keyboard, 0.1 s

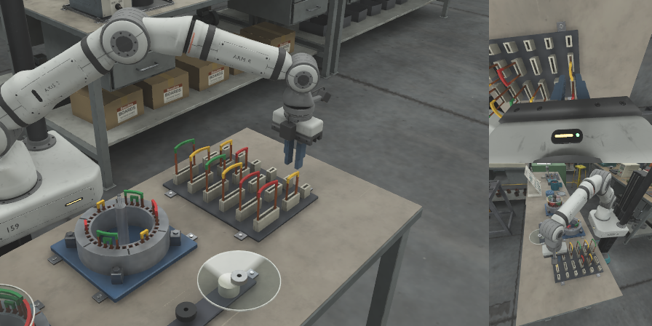R 137 684 1092, 0 100 0, 75 0 -67, 19. Camera 1675, 2 54 84, 100 -3 0

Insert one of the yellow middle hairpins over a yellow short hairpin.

> f4
